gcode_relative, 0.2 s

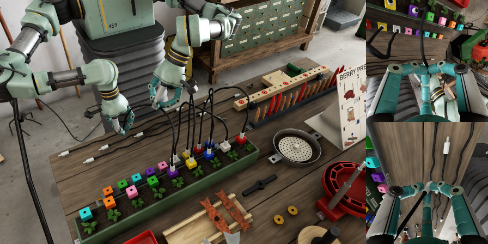R 410 -162 102, 13 6 -99, -88 46 -8, 14, tips 0 -16 145, 13 7 145, -13 7 145. L 546 -76 276, 1 -47 -88, 67 -65 35, 1, tips 0 11 132, 6 -4 132, -5 -6 131. Base. Camera 1109 -311 802, -62 36 -70, 50 86 0

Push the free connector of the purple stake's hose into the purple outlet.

T1 G91 G1 X0.0 Y0.0 Z0.0 A0.0 B0.0 C0.0 S0.0
T1 M100 (thumb) 0.0 10.9 -5.6
T1 M100 (index) -13.7 -7.8 -7.7
T1 M100 (middle) 13.7 -7.7 -7.7
T2 G91 G1 X0.0 Y0.0 Z0.0 A0.0 B0.0 C0.0 S0.0
